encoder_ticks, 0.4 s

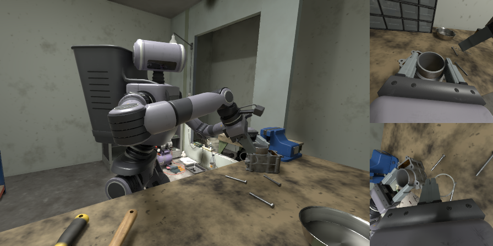R joints 77 70 -67 119 -103 68 64, 481 -274 111, 53 25 -81, -13 -92 -37, 1. L joints 49 1 -52 83 -132 38 -7, 532 -162 93, 45 -86 -26, -89 -46 0, 66. Torso joints 338. Camera 361 -907 297, -17 97 -17, 98 18 3
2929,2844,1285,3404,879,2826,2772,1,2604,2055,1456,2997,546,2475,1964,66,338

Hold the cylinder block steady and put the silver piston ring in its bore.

2946,2706,1325,3279,1003,2790,2616,3,2605,2056,1456,2996,547,2475,1963,56,338
